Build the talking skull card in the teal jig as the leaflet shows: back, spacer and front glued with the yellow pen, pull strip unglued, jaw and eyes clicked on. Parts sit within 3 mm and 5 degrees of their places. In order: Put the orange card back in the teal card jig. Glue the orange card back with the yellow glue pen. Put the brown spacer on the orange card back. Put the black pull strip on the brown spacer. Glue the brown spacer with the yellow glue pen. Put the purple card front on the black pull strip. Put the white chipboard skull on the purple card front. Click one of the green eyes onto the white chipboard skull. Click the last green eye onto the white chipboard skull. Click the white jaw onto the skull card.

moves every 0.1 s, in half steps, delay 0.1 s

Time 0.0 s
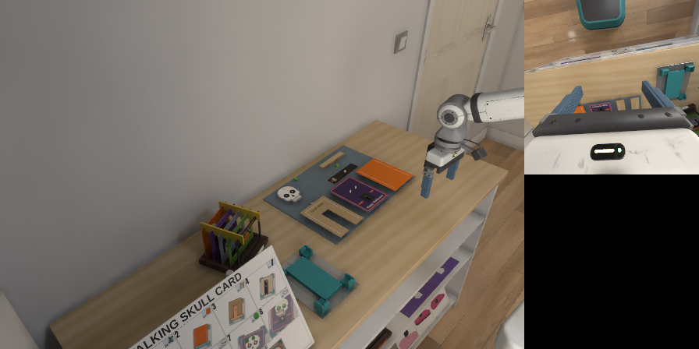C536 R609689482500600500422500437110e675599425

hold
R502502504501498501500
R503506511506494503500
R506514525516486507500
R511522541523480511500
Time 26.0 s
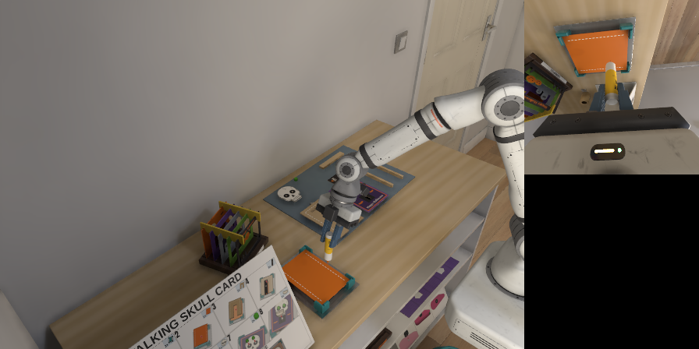C536 R535718459474594477568501427021e620607454

R554542501
R533534501
R516526500
R507514499
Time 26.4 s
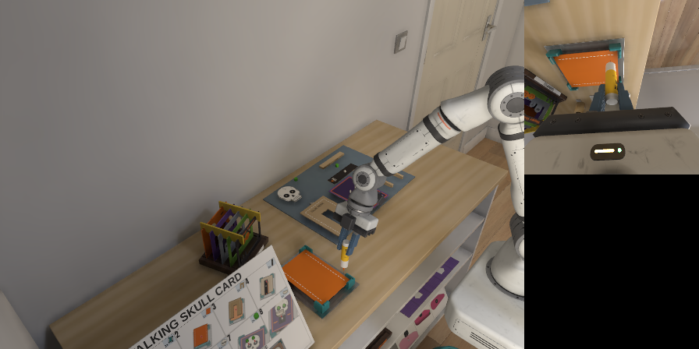C536 R545726459475594477568500427021e623606454

hold
R500500500
hold
hold
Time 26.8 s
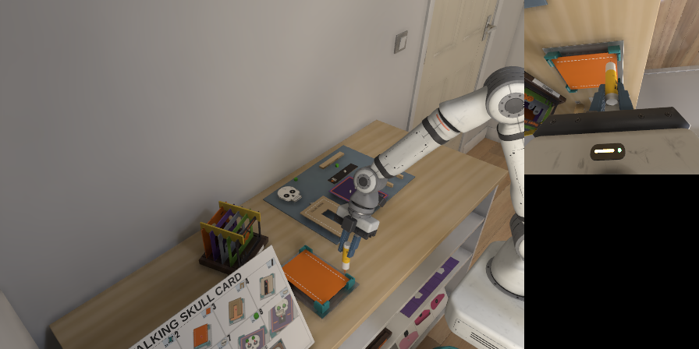C536 R545728459475594477568500427021e622606454

hold
hold
R502516496
R502532493
R500536494
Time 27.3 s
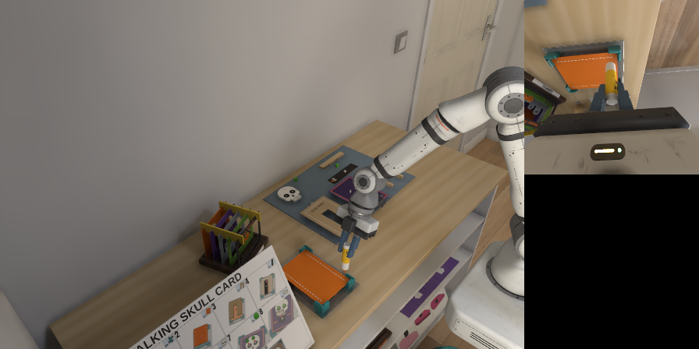C536 R545729459475594477568500427021e622606454

R500528497
R503516500
hold
hold
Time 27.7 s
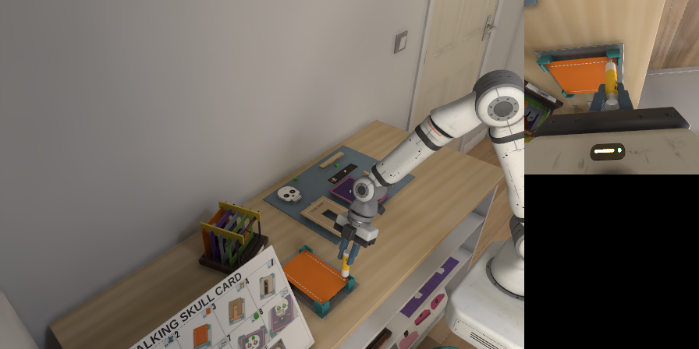C536 R545734458475594477568501427021e618608455

hold
R492502509
R481500521
R471500530
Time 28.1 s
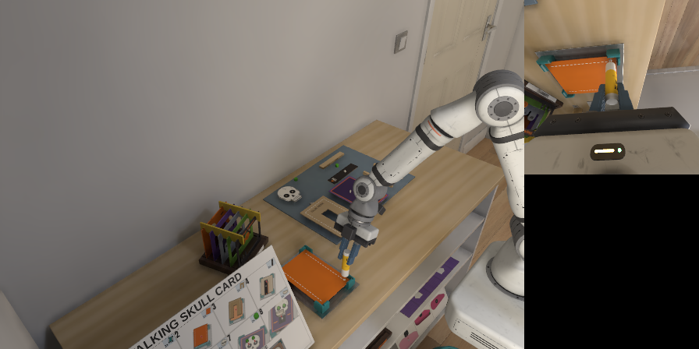C536 R545734458475594477568500427021e618608456

R468500533
R469500535
R468500536
R466500534
